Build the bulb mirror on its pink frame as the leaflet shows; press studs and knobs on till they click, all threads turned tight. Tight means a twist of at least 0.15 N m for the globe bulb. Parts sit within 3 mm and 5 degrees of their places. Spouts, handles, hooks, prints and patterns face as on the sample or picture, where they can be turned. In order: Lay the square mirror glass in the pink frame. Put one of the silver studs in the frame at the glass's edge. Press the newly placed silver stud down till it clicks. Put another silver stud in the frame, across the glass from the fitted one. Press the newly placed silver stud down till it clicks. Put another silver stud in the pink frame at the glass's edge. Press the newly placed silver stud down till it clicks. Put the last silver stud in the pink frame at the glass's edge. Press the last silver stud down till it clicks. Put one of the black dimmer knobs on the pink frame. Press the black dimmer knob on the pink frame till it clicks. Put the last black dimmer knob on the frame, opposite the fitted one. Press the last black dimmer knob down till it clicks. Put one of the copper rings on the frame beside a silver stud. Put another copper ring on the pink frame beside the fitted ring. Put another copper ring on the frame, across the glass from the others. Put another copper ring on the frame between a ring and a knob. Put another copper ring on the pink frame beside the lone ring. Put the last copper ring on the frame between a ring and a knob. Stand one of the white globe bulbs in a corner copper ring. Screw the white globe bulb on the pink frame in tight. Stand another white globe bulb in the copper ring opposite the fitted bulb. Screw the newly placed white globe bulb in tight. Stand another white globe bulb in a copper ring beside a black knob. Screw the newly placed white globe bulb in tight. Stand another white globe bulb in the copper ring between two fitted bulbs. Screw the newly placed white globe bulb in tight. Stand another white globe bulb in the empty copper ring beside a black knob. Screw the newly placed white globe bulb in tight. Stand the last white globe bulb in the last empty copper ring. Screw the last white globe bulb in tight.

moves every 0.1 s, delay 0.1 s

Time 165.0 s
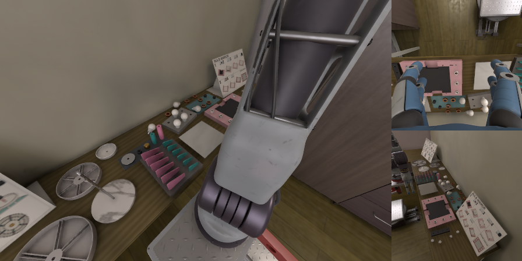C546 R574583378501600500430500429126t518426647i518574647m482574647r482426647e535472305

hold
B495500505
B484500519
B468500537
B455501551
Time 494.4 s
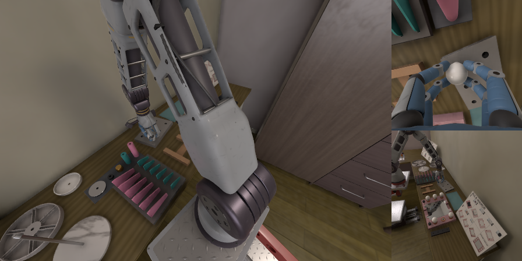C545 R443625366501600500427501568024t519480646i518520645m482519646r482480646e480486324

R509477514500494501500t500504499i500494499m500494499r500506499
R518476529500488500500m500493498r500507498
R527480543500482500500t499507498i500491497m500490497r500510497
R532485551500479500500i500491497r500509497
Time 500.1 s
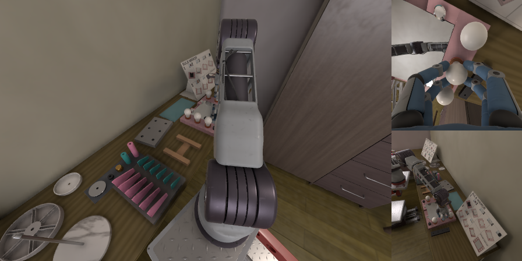C545 R540621458501600500535500593024t518479646i518520645m482519646r482480646e531523371

R499501500500557500500i501494498m501493498r501507498
R499501501500556500500i501494498m501493498r501507498
R499500501500556500500i501493498m501492497r501507498
R499500501500556500500i501492498m501491497r501508498
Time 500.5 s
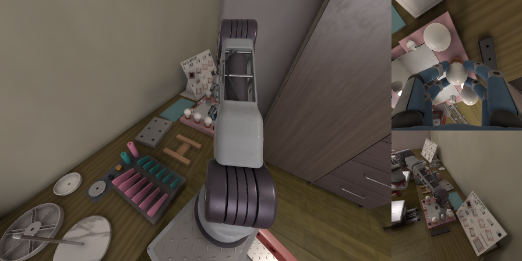C545 R540622458501600499593500536024t518480646i518520645m482520646r482480646e531523371

R499501501501556500500i501492497m501491497r501508497
R500501501501556500500t500506498i501491497m501490497r501508497
R500500501500556500500i501491497m501490497r501508498
R500500501500556500500t499507498i501490497m501490497r501508498
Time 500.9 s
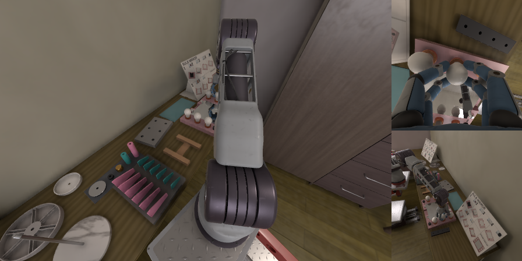C545 R540622458501600500589500454024t519480646i518520645m482520646r482481645e531523371

R500500501500556500500i501490497m501489497r501509498
R500500501500556500500i501490497m501489496r501509497
R500500501500554500500t500506498i501491497m501490497r501508498
R500500500500535500500i501491497m501491497r501507498
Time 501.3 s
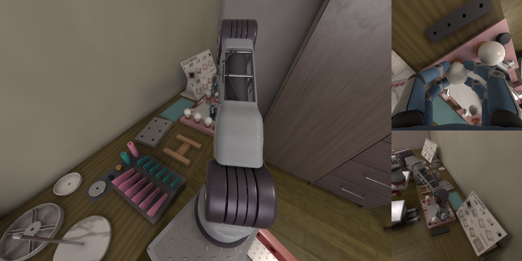C545 R540622458500600500525500403024t518480646i518520645m482520646r482481646e531523371

R500500500500513500500t500505498i501492497m501491497r501506498
Ri501492498m501492498r501506498
Ri501493498m501492498r501506498
Rt500504499i501494498m501493498r501505498
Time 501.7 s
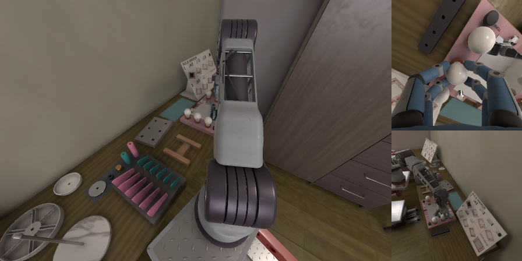C545 R540622458500600500504500400025t519480646i518521645m482520646r482480646e531523371

Rt500502499i500497499m500497499r500502499
Rt500499500i500500499m500500499r500500501
R500500500500499500500i500501500m500501500r500499500
R500500500500495500500t500499500
R500500500500477500500t500499500i500501500m500501500r500499500
R500500500500457499500t500497500i500503500m500503500r500497500
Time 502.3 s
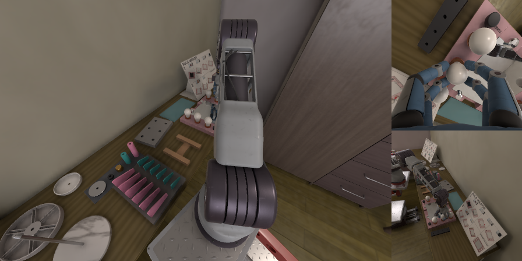C545 R540622458500600500519500402028t519478646i518523646m482522646r482479646e531523371

R500500500500446500500t500496500i500504500m500504500r500496500
R500500500500444500500t500497500i500503500m500504500r500497500
R500501500500444500500i500501500m500503500r500497500
R499500500500444500500t500499500i500501500r500498500
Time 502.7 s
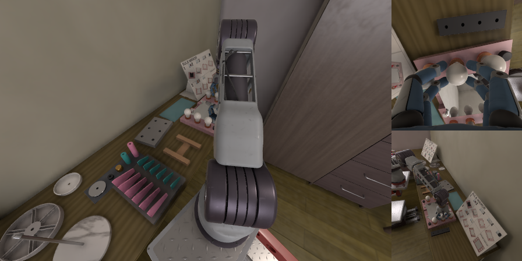C545 R540622458501600500585499448035t519475646i518526646m482526646r482475646e531523371

R500500500500444500500t500499501i500501501
R500500500500443500500t500498501r500498500
R500500500500443500500
R500500500500444500500
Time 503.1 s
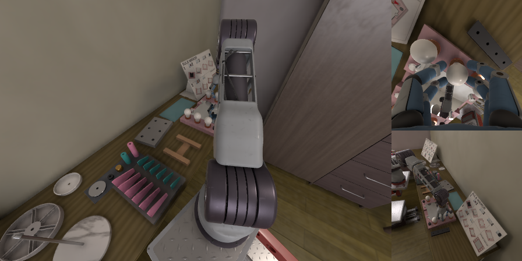C545 R540622458501600500596499530038t519473647i518527646m482527646r482473646e531523371

R500500500500444500500
R500500500500444500500
R500500501500444500500
R500500501500444500500
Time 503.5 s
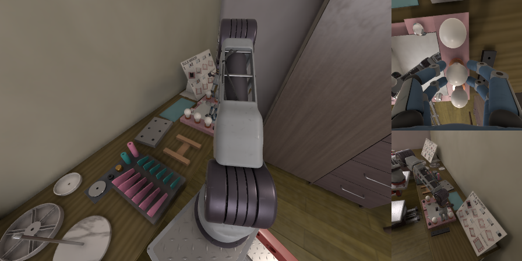C545 R540622458501600500541499591038t519473647i518527647m482527646r482473646e531523371

R500500500500443500500
R500500500500443500500
R500500500499444500500
R500500500499444500500
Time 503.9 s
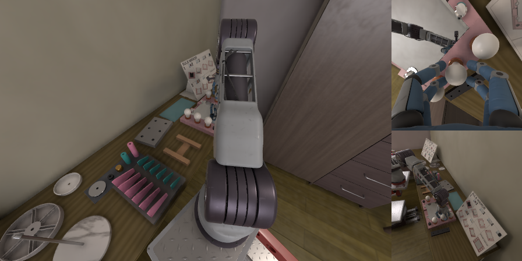C545 R540622458501600500459500591038t519473647i518527647m482527646r482473646e531523371

R500500500500444500500
R500500499500444500500
R500500500500444500500
R500500500500443500500
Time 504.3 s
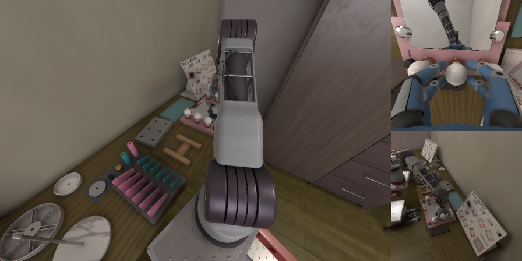C545 R540622458501600500405501530038t519473647i518527647m482527646r482473646e531523371

R500500500500443500500
R500500500500444500500
R500500500500444500500
R500500500500444500500
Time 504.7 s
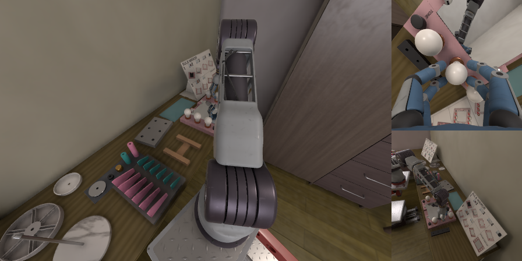C545 R540622458501600500421501439038t519473647i518527647m482527646r482473646e531523371

R500500500500444500500
R500500500500446500500
R500500500500465500500
R500500500500487500500
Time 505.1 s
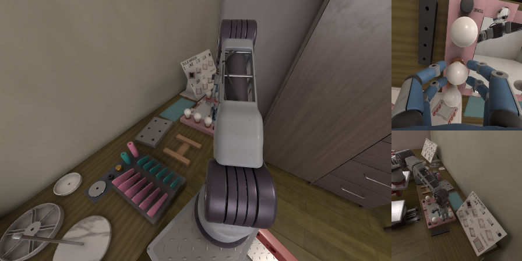C545 R540622458501600500471500404038t519473647i518527647m482527646r482473646e531523371

hold
hold
R501499500t500502500i500499500r500501500
R501498499t500505500i500495500m500496500r500504500
R501498499500501500500t500505500
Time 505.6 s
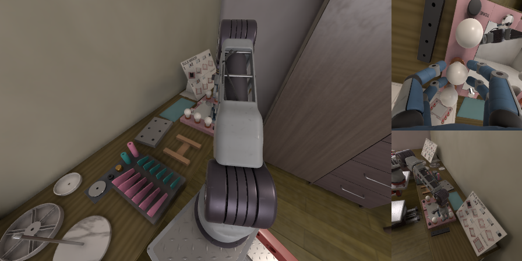C545 R540622458501600500472500404037t519474647i518527647m482527646r482473646e531523371

R500499500500506500500t500504500i500495500r500504500
R500500500500525500500t500503499i500496499m500497499r500503499
R500501500500545500500t500510497i500486496m500487496r500514496
R500500500500554500500t500516494i500479491m500479492r500521492
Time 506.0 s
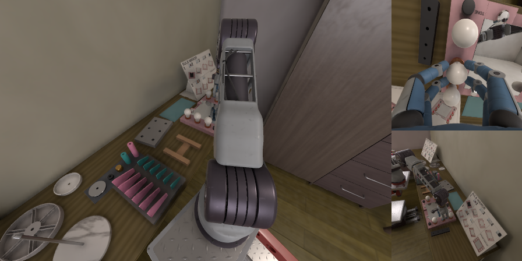C545 R540621458501600500440500420025t519479646i518520646m482522646r482478646e531522370

R500500500500556500500t500516494i500478491m500477492r500522492
R500500500500556500500t500513495i500482492m500481493r500518493
R500499500500556500500t499510496i500486495m500486495r500514495
R500499500500556500500t499507498i500489497m500489497r500511497
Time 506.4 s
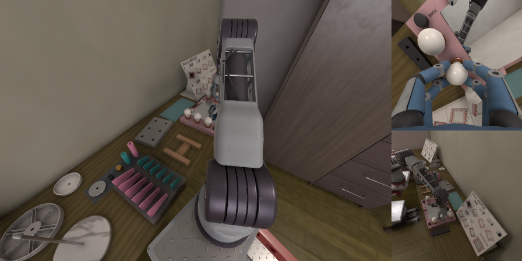C545 R540622458501600500400501492021t519481646i518519645m482520645r482480645e531522370

R500499500500556500500t499506498i500491497m500491497r500509497
R500499500500556500500t500505499i500492498m500492498r500508498
R500500500500556500500t500504499i500493498m500493498r500506498
R500500500500556500500i500494498m500494498r500505498
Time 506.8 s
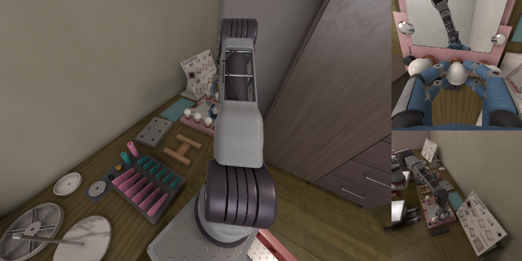C545 R540622458501600500421501561023t519481646i518520646m482521646r482480646e531522370

R500500500500556500500t499503499i500495499m500495499r500504499
R500500500500556500500t499502499i500497499m500497499r500503499
R500500500500556500500
R501500500500556500500t500502499r500502499
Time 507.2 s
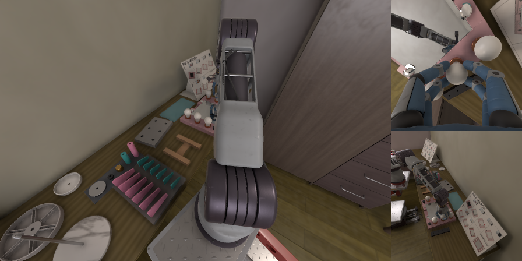C545 R540622458501600500493500600024t519480646i518520646m482521646r482479646e531523371

R501500500500556500500t500503499i500495499m500494499r500505499
R500500500500556500500t500505499i500492498m500492498r500507498
R500500500500556500500t500507498i500490497m500490497r500510497
R500500500500556500500i500491497r500509497
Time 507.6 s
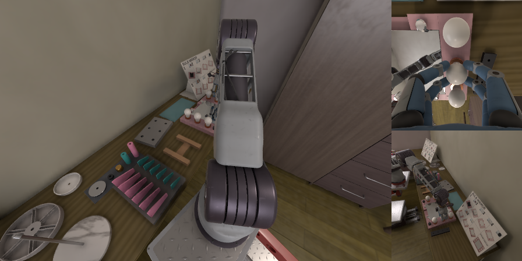C545 R540622458501600500569500572023t519480646i518519646m482521646r482479646e531523371

R500500500500556500500t500505498i500493498m500493498r500507498
R500500500500556500500t499503499i500495499m500495499r500505499
R500500500500556500500t499502499i500497499m500496499r500503499
R500500500500556500500m500497499
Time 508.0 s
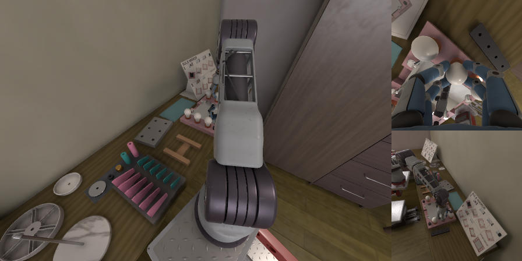C545 R540622458501600500600499496023t519480646i518520646m482521646r482479646e531523371

R500500500500556500500i500497499r500503499
R500500500500556500500t500503499i500495499m500495499r500505499
R500500500500556500500t500505499i500493498m500492498r500507498
R500500500500556500500t500506498i500492497m500491497r500508497
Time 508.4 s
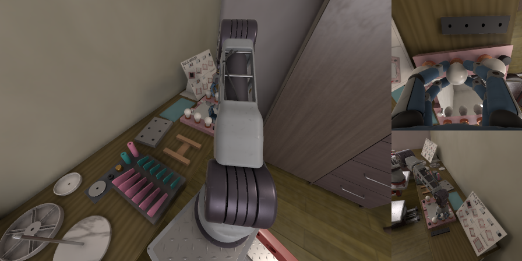C545 R540622458501600500555500417023t519480646i518520646m482521646r482479646e531523371

R500500500500552500500
R500500500500533500500t500504499i500494498m500493498r500506498
Rm500494498r500505499
hold
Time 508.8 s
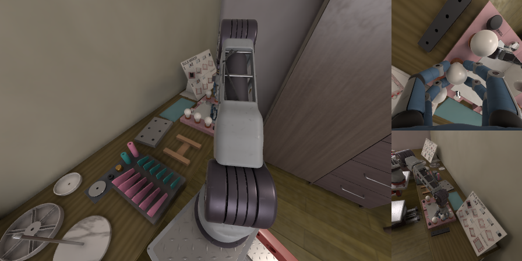C545 R540622458500600500508500400023t519481646i518520646m482521646r482479645e531523371

Rt499502499i500497499m500497499r500503499
Rt499501500i500498500m500498500r500502500
Rt500501500i500499500m500499500r500501500
Rt501500500i500499500m500499500r500499500
R500500500500499499500i500500499m500500499
R500500500500494499500t500499500i500501500m500501500r500499500
R500500500500475500500t499498500r500499500
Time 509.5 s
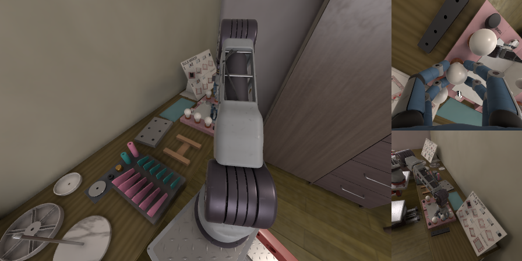C545 R540622458501600500510500401025t520480646i518521646m482522646r482478646e531523371

R500500500500455500500t499496500i500503500m500503500r500497500
R500500500500446500500t500495500i500504500m500505500r500495500
R500500500500444500500t500497500r500497500
R500500500500444500500t500497500i500503500m500502500
